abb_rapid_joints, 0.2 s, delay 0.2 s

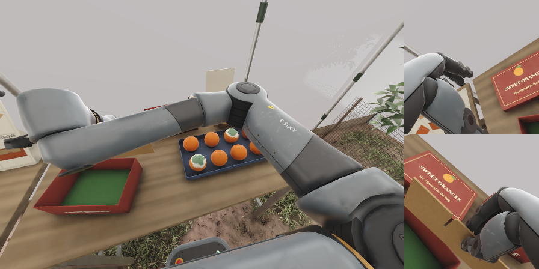R joints 92 13 -70 104 54 -99 97, 448 208 172, 0 -1 -100, 99 13 0, 0, tips 17 38 123, 24 56 124, 6 53 125, -13 50 121. L joints 65 126 -47 104 -69 70 -164, 460 411 339, 1 0 -100, -98 -17 -1, 96, tips 17 13 122, 29 -106 123, 6 -107 125, -18 -107 121. Torso joints 599. Base. Head -12 47. Camera 129 -16 504, 67 -14 -73, -20 -98 0
T_ROB_R: MoveAbsJ [91.7,13.4,-70.4,104.2,54.3,-98.8,97.3], vmax, fine, tool0;
T_ROB_R: g_MoveTo 0.0;
T_ROB_R: Set_thumb [17.2,38.2,123.2];
T_ROB_R: Set_index [24.3,55.5,124.4];
T_ROB_R: Set_middle [5.6,52.9,125.0];
T_ROB_R: Set_ring [-12.8,49.7,121.1];
T_ROB_L: MoveAbsJ [65.3,126.3,-47.1,104.2,-68.8,69.6,-164.5], vmax, fine, tool0;
T_ROB_L: g_MoveTo 96.0;
T_ROB_L: Set_thumb [16.9,12.6,122.0];
T_ROB_L: Set_index [29.1,-106.0,123.5];
T_ROB_L: Set_middle [5.6,-106.9,124.6];
T_ROB_L: Set_ring [-18.0,-107.0,121.0];
Set_torso [599.4];
Set_base [0.0,0.0,0.0];
Set_head [-11.6,46.8];

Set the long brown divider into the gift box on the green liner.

T_ROB_R: MoveAbsJ [102.0,0.3,-74.4,92.2,59.8,-95.2,104.6], vmax, fine, tool0;
T_ROB_R: Set_thumb [17.9,43.6,121.5];
T_ROB_R: Set_index [24.3,53.8,124.1];
T_ROB_R: Set_middle [5.6,51.6,124.5];
T_ROB_R: Set_ring [-12.3,48.5,121.1];
T_ROB_L: MoveAbsJ [65.3,126.2,-47.1,104.3,-68.9,69.5,-164.3], vmax, fine, tool0;
Set_torso [600.4];
